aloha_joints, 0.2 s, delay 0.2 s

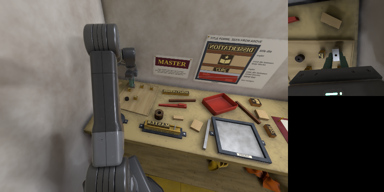R joints 23 51 63 0 66 -72, 596 -304 32, 0 0 -100, 75 -66 0, 21. Torso joints 378. Camera -95 -40 605, 65 -34 -68, -46 -89 0
[0.409, 0.890, 1.097, 0.000, 1.156, -1.256, 0.19, 0.378]

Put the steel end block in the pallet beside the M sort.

[0.412, 0.844, 1.085, 0.001, 1.213, -1.259, 0.00, 0.378]
